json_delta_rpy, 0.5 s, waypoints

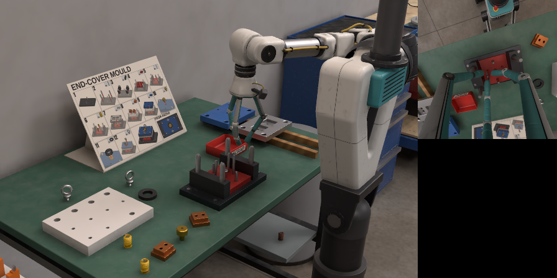R 445 -229 1014, 0 -1 -100, 72 70 0, 20, tips 0 -16 199, 14 8 199, -14 8 200. Base. Camera -415 1076 1735, 55 -73 -42, -79 -61 3

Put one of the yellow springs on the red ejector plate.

{"arm": {"position": {"x": 18.1, "y": 180.5, "z": 0.3}, "rotation": {"roll": -0.1, "pitch": 0.0, "yaw": 0.0}, "grip": 0.23, "thumb": {"thumb_x": 0.0, "thumb_y": -10.8, "thumb_z": 0.0}, "index": {"index_x": 7.7, "index_y": 4.6, "index_z": 0.0}, "middle": {"middle_x": -7.7, "middle_y": 4.1, "middle_z": 0.0}}, "base": {"forward": 0.0, "left": 0.6, "turn_left": 0.0}}
